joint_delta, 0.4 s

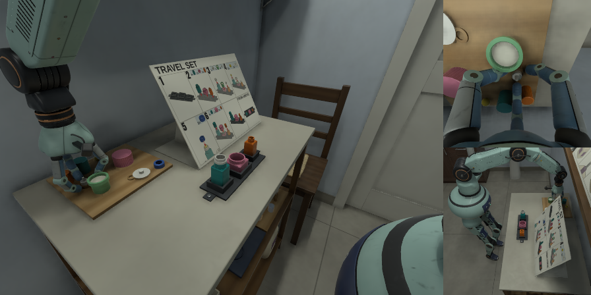R joints -19 65 59 -2 51 -52, 616 213 829, 1 0 -100, 31 95 0, 34, tips 0 -25 147, 22 13 147, -22 12 147. Torso joints 317. Base. Camera 115 239 1144, 62 -60 -50, -70 -72 1

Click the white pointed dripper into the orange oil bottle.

R500500499500500500489t500505500i495497500m505497500
